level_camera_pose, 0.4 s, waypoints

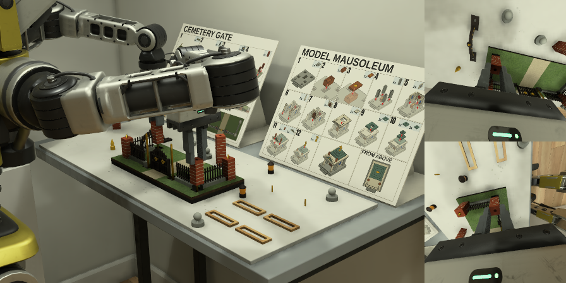R -52 516 1367, 1 100 0, -77 0 -64, 21. L -158 516 1641, 0 100 0, 63 0 -78, 21. Base. Camera 618, -1 33 94, 100 3 0
R487629592501600500423500436021 L461629660500600500563500422021 B500500500

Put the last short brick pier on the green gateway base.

R487634592501600500423500436000 L460634660500600500563500422000
